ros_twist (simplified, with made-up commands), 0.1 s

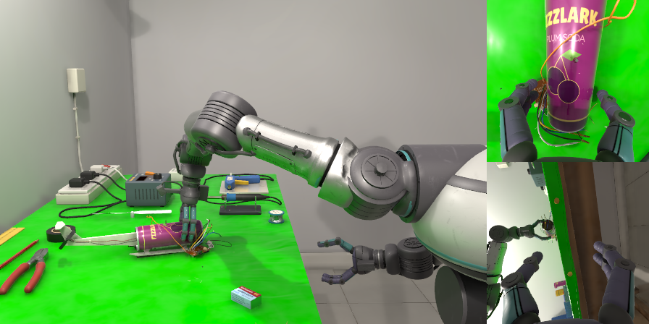R 245 203 -9, 30 94 -17, -10 -14 -98, 58, tips 0 -35 96, 8 34 97, -8 34 97. L 297 492 41, -5 16 -99, 96 28 0, 68, tips 0 40 96, 8 -39 97, -8 -39 97. Camera -590 366 370, 98 0 -20, 0 -100 -1

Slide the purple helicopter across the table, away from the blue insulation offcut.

right_twist: {linear: {x: 0.000, y: 0.000, z: 0.000}, angular: {x: 0.00, y: 0.00, z: 0.00}}
right_gripper: {position: 0.058}
right_thumb: {thumb_x: 0.000, thumb_y: 0.000, thumb_z: 0.000}
right_index: {index_x: 0.000, index_y: 0.000, index_z: 0.000}
right_middle: {middle_x: 0.000, middle_y: 0.000, middle_z: 0.000}
left_twist: {linear: {x: 0.001, y: -0.009, z: 0.038}, angular: {x: 0.00, y: 0.00, z: 0.00}}
left_gripper: {position: 0.070}
left_thumb: {thumb_x: 0.000, thumb_y: 0.000, thumb_z: 0.000}
left_index: {index_x: 0.000, index_y: -0.017, index_z: 0.002}
left_middle: {middle_x: 0.000, middle_y: -0.012, middle_z: 0.001}
